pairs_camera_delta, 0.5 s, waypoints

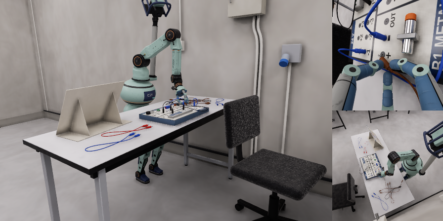R 147 -63 1862, 25 81 -53, -20 58 79, 15, tips 0 -17 147, 14 5 146, -13 8 146. Base. Camera 1174, -3 -97 -23

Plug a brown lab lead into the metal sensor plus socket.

position x=+1 y=+2 z=+0 rotation rx=+0.1 ry=+0.0 rz=-0.2 grip=-9 thumb thumb_x=+0 thumb_y=+1 thumb_z=+0 index index_x=-17 index_y=-7 index_z=-9 middle middle_x=+25 middle_y=-13 middle_z=-18 | base forward=+0 left=+0 turn_left=+0.0
